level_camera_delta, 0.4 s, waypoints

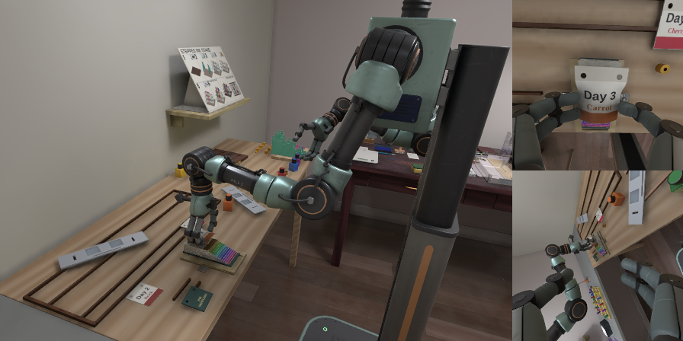R 172 365 1090, -67 50 -55, 45 86 23, 67, tips 0 -43 142, 12 41 143, -12 41 143. L -121 554 805, 5 100 -1, 36 -1 93, 47, tips 0 34 132, 12 -30 130, -12 -30 130. Base. Camera 615, 2 39 92, 100 -5 0

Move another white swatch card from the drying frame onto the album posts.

R500500500500500500499t500500500i500500499m500500500 L497505501500500499497t500498499i500502500m500502500 B500500500
